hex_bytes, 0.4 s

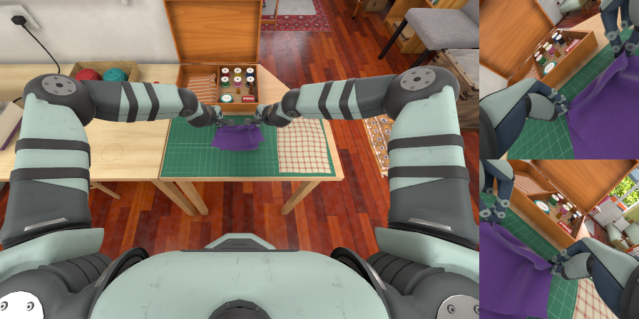R 65 589 465, -21 98 3, -1 -3 100, 0, tips 10 33 105, 21 40 105, 6 45 106, -9 36 48. L -74 592 461, 16 99 2, 0 2 -100, 0, tips 12 -37 103, 20 -43 106, 4 -44 103, -8 -36 47. Base. Head 0 62. Camera 1368, 0 89 46, 100 0 0

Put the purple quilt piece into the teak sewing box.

7F982180C8058047FBFFF8008008008008008008008008008008008007FC7E9803800800800FFF800800800800800800800800800800800800800800800800800
